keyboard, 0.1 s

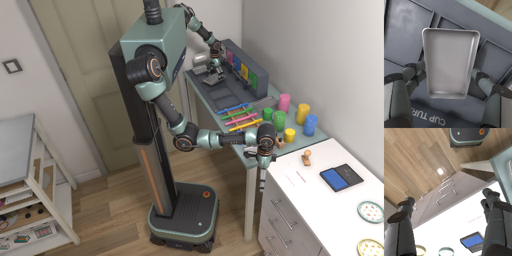R 201 988 771, 0 100 0, 22 0 98, 126, tips 0 -75 146, 12 74 147, -12 74 147. L 50 1071 1720, -4 99 -9, -66 4 75, 86, tips 0 54 145, 12 -49 147, -12 -49 147. Base. Camera 1976, -7 66 74, 99 10 0

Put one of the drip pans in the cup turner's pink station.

L> a3 w7 e2 x15
